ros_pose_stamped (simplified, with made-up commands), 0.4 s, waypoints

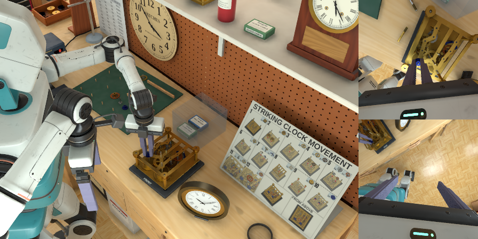R 301 -265 411, 0 0 -100, 0 -100 0, 128. L 430 88 103, 1 0 -100, 97 -26 1, 13. Base. Camera 465 -866 1199, 6 71 -70, 100 -10 -1
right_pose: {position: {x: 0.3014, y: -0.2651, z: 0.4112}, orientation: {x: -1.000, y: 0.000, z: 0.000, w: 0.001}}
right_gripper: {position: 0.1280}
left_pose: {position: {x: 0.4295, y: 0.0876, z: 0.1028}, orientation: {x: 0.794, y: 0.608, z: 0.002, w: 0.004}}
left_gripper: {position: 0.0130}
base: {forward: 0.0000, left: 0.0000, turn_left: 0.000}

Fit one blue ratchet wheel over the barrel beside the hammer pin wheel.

right_pose: {position: {x: 0.3015, y: -0.2650, z: 0.4116}, orientation: {x: -1.000, y: 0.000, z: 0.000, w: 0.001}}
left_pose: {position: {x: 0.4287, y: 0.0887, z: 0.1018}, orientation: {x: 0.794, y: 0.608, z: 0.002, w: 0.001}}
left_gripper: {position: 0.0280}
base: {forward: -0.0001, left: 0.0000, turn_left: 0.000}
